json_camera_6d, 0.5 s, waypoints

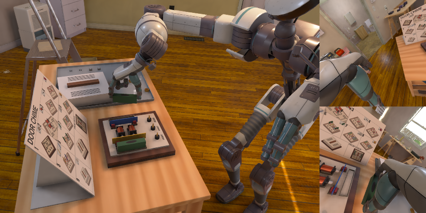R -150 -49 1162, -5 81 59, -100 -5 -2, 67, tips 21 -1 153, 21 118 155, 9 56 79. L 304 89 663, -5 82 57, 72 -37 59, 119, tips 22 14 152, 30 -130 154, 6 -130 154. Base. Camera 732, 5 -82 -57
{"right": {"position": [-0.150, -0.049, 1.162], "rotation": [-0.012, 0.586, -0.810, -0.999, -0.048, -0.020], "gripper": 0.067, "thumb": [0.021, -0.001, 0.153], "index": [0.021, 0.118, 0.155], "middle": [0.009, 0.056, 0.079]}, "left": {"position": [0.304, 0.089, 0.663], "rotation": [-0.696, -0.438, 0.570, 0.717, -0.368, 0.592], "gripper": 0.119, "thumb": [0.022, 0.014, 0.152], "index": [0.030, -0.130, 0.154], "middle": [0.006, -0.130, 0.154]}, "base": [0.000, 0.000, 0.000]}

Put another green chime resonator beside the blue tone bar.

{"right": {"position": [-0.154, -0.001, 1.093], "rotation": [0.295, 0.566, -0.770, -0.954, 0.125, -0.274], "gripper": 0.051, "thumb": [0.022, 0.015, 0.154], "index": [0.022, 0.102, 0.156], "middle": [0.009, 0.055, 0.080]}, "left": {"position": [0.304, 0.088, 0.664], "rotation": [-0.695, -0.439, 0.569, 0.717, -0.368, 0.592], "gripper": 0.119, "thumb": [0.022, 0.014, 0.152], "index": [0.030, -0.130, 0.154], "middle": [0.006, -0.130, 0.154]}, "base": [0.000, 0.000, 0.000]}
